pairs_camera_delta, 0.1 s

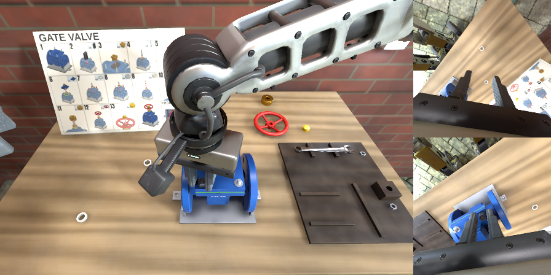R -10 77 351, 0 66 75, -96 -22 19, 20. L -284 -4 272, 0 66 75, -50 -65 57, 43. Base. Head 0 49. Camera 475, 0 -66 -75

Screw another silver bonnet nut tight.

R: position x=+3 y=+0 z=+0 rotation rx=+0.0 ry=-18.5 rz=-21.0 | L: position x=+0 y=+0 z=+0
